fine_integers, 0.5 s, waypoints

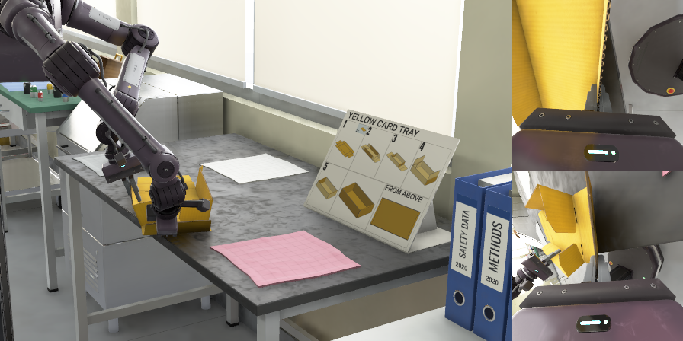R 386 -265 837, -3 74 -67, 2 -67 -74, 2. L 315 17 825, 32 1 -95, -95 -3 -32, 2. Base. Camera 342 -2146 1523, 14 95 -28, 99 -14 0
38584,-26499,83669,-23021,-370,214,234,31543,1731,82482,-20723,20096,-3282,237,0,0,0

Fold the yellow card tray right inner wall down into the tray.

38537,-25683,85714,-24402,-370,174,34,31395,1825,81776,-20794,20275,-3094,0,-8,10,-6
